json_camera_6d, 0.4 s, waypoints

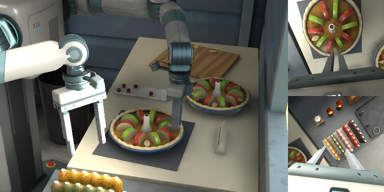R -152 127 1243, 8 92 38, -82 28 -50, 80. L 109 92 1574, -1 86 51, 30 -48 83, 17. Base. Camera 958, 1 -86 -51
{"right": {"position": [-0.152, 0.127, 1.243], "rotation": [0.562, 0.269, -0.783, -0.823, 0.277, -0.495], "gripper": 0.080}, "left": {"position": [0.109, 0.092, 1.574], "rotation": [-0.954, -0.162, 0.251, 0.299, -0.479, 0.826], "gripper": 0.017}, "base": [0.000, 0.000, 0.000]}

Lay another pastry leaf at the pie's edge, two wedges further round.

{"right": {"position": [-0.152, 0.127, 1.243], "rotation": [0.562, 0.269, -0.782, -0.823, 0.277, -0.496], "gripper": 0.080}, "left": {"position": [0.106, 0.101, 1.582], "rotation": [-0.954, -0.162, 0.251, 0.299, -0.479, 0.825], "gripper": 0.015}, "base": [0.000, 0.000, 0.000]}
